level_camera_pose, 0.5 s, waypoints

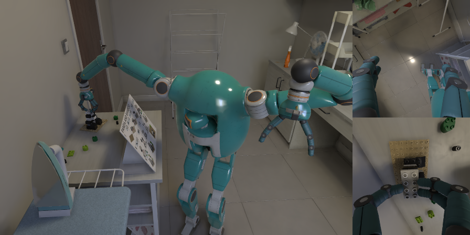R -578 751 1414, 1 100 -2, 97 -1 -22, 25, tips 0 -23 130, 12 19 131, -12 19 131. L 351 466 642, -10 97 -20, -89 0 45, 126, tips 0 75 145, 12 -74 147, -12 -74 147. Base. Camera 1618, 0 49 87, 100 1 0
R356688603501600498597499478025t500500500i500500500m500500500 L588617410490597480411500545126t500500500i500500500m500500500 B500500500

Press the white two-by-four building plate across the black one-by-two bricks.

R356691603501600498597498478010t500510495i500492497m500491495
